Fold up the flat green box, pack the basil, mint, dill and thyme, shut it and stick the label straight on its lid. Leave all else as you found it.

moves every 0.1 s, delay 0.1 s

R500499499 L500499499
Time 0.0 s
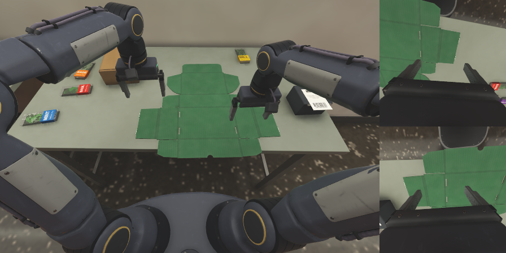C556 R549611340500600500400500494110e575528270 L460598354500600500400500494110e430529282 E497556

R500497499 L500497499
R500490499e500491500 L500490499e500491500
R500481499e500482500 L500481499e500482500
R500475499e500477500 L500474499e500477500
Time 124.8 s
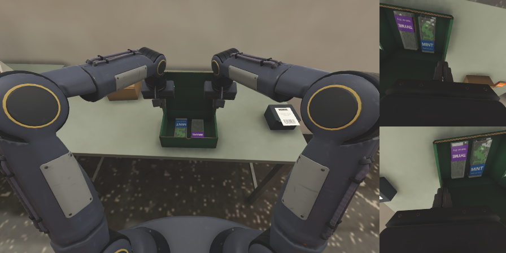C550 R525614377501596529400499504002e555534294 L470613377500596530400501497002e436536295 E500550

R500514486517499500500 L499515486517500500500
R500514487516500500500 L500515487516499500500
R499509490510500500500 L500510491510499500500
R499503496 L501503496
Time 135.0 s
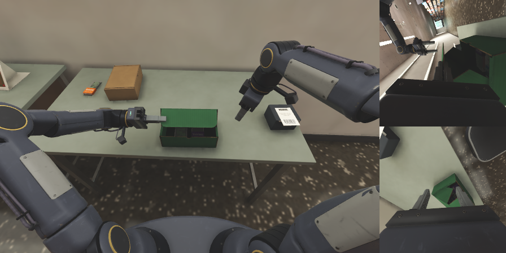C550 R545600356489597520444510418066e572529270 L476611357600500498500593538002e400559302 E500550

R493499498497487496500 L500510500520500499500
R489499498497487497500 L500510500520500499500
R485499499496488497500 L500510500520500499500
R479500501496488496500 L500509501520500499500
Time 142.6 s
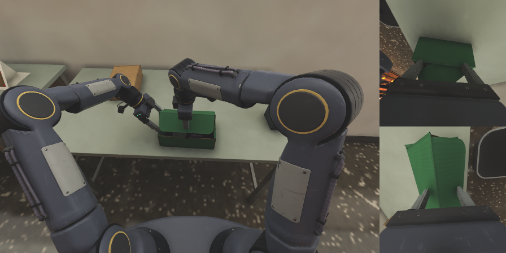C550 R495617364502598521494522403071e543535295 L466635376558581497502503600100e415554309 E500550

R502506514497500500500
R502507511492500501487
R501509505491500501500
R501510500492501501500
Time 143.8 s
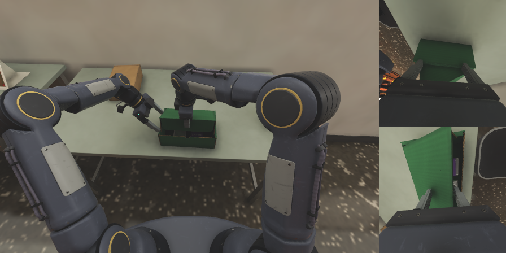C550 R496624368502598517494517402057e541538300 L465635376558581496503503600100e415555309 E500550

hold
R501500498500500500497
L500499499
R501500499500500500496 L499498502501501501500
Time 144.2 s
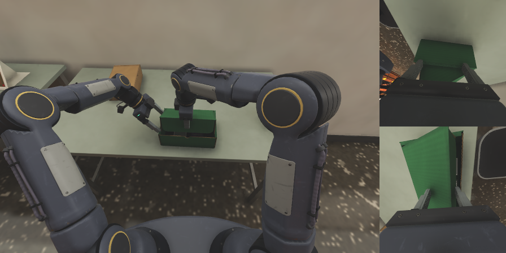C550 R496624368502599517494517402061e541538300 L465635375558582497503502600100e415554308 E500550

R501500499500500500508 L497498505502502501500
L499504504502502500500
L500508501501501500500
L501505499
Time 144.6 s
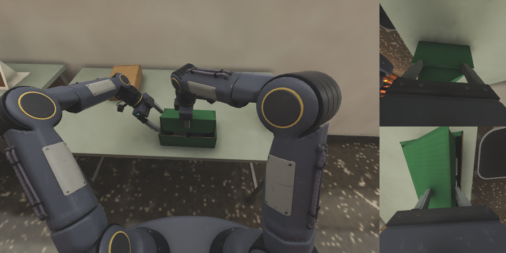C550 R496624368502598517494517402060e541538300 L464636377557582497505500600100e415555309 E500550

R501499499 L500499499
hold
hold
L501499499
hold
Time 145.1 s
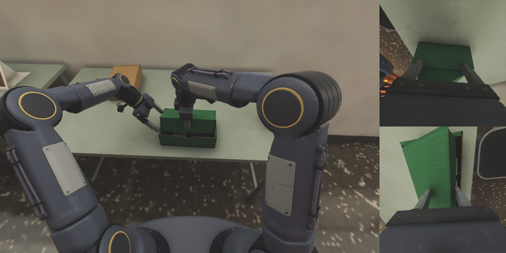C550 R496624367502599517494517402060e541538300 L465636377557582497505500600100e415555309 E500550

L501501499
L501504500
R501501500500500500497 L502506500500501499500
R501504501
R501506501501499501500
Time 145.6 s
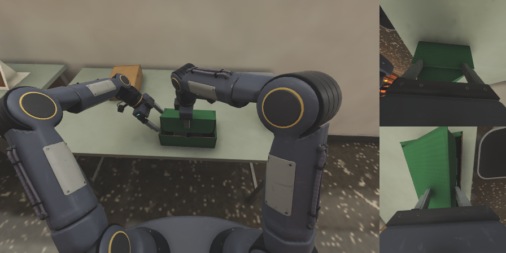C550 R496624368502599517494517402060e541538300 L465636377558582497505500600100e415556310 E500550

R501509499 L501506500
R501511498502500500500
R501512497503500500500
R501511496
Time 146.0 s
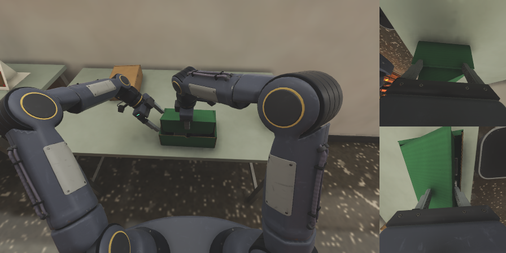C550 R496626368501598519494519402057e541538300 L465636378558581497506500600100e414556310 E500550

R501507497501500500503
hold
hold
hold
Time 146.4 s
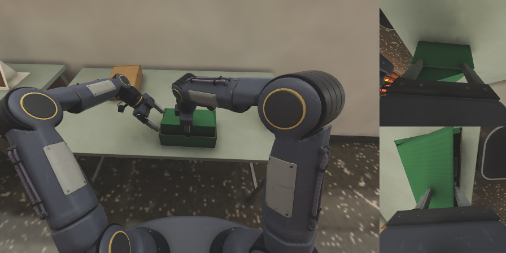C550 R496628367501597522495522403058e541538299 L465636378559581497506500600100e414556310 E500550

hold
hold
hold
R500504494497500500519
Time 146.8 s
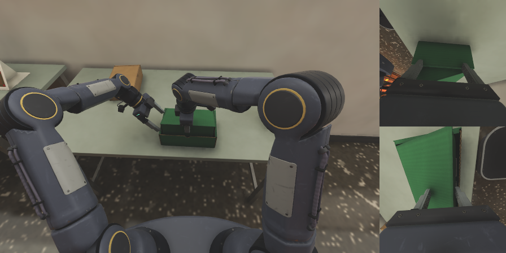C550 R496628366501598522494522403061e541538299 L465636378559581497506500600100e414556310 E500550

R500508489495500500531
R499510487492500501500
R500512488489500501510
R500512489487500501500
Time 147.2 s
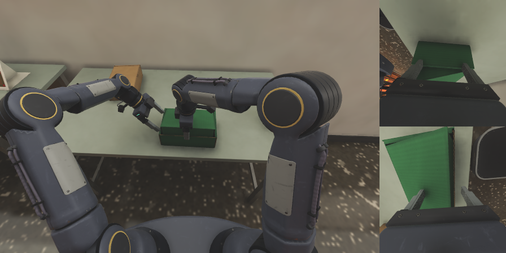C550 R496631363501599514494514401099e541538300 L465636378559581497506500600100e414556310 E500550

R500511491488500501500
R500511494492500500500
R500512496
hold
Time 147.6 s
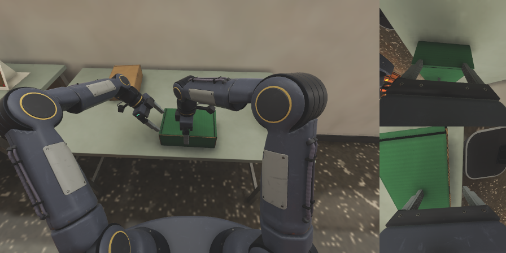C550 R496636360500600501494501400100e541542305 L465636378559581497506500600100e414556310 E500550

hold
hold
R505485497
R510468497
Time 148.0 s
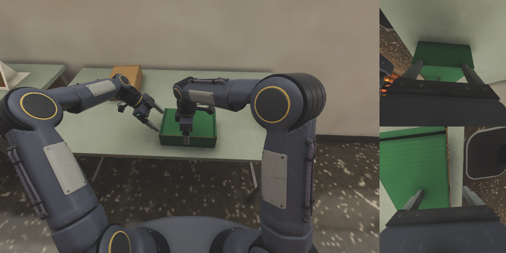C550 R496636360500600502494502400100e540542305 L465636378559581497506500600100e414556310 E500550

R508471499e502490487
Re488493488
R500499499e480496490
Re480497490
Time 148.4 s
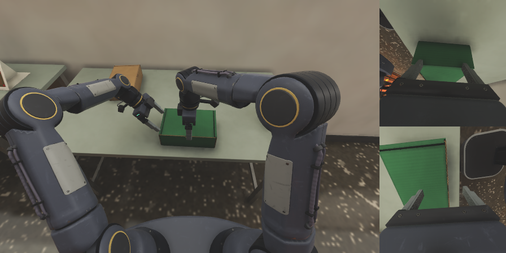C550 R498627360500600500494500400100e541539301 L465636378559581497506500600100e414556310 E500550

Re480497490
Re480498490
Re479499490
R509497498502500500460 L497498500500500504460
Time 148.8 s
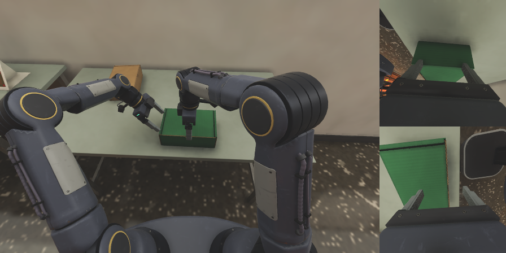C550 R498627360500600500494500400100e532537296 L465636378559581497506500600100e414556310 E500550

R527491497508500500460 L491480502500500508460
R544486495512500500460 L489461507501500511460
R550487493513500499500 L490452512501500513500
R552490494512500499460e531485471 L493461513501500511500
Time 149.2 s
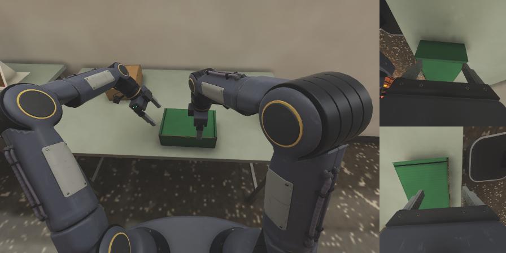C550 R511623358500599512494512401090e537532288 L461626380549587497506500600096e417552308 E500550

R552491495512500499460 L497481507500500505460
R553491495512500499460 L499495501500500501460
R551491494512500499466 L500500499500500500460
R553491494512500499500 L500499499500500500460
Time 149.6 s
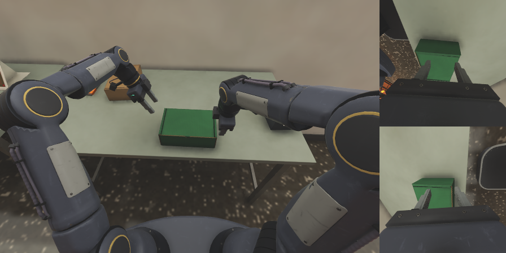C550 R532620357501596529495529405060e551527275 L459618383543590497506500600058e422551308 E500550

R553491494512500498500 L501500499500500500460
R552492495512501498500 L501500499500500500464
R552494496513501499500 L500500499
R552497497514500499500
